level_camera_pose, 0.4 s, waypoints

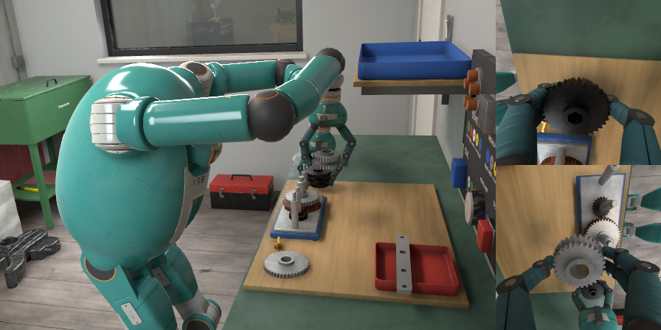R 171 413 1154, -2 100 1, -97 -2 23, 66, tips 0 -42 145, 12 41 146, -12 41 147. L 174 539 1333, -2 100 0, 97 2 -23, 44, tips 0 33 145, 12 -27 146, -12 -29 146. Base. Camera 573, -2 34 94, 100 6 0
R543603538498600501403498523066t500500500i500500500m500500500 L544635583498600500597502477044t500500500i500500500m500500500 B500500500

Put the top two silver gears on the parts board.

R559618537499600501403499523052t500536490i500470494m500470494 L543634583498600500597502477029t500468488i500527490m500529490
